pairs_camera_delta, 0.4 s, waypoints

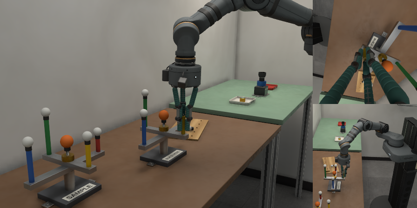R 87 72 1088, -1 97 24, -83 13 -54, 11. Base. Camera 1253, 0 -97 -24

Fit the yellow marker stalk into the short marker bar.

position x=+0 y=+3 z=+1 grip=-11
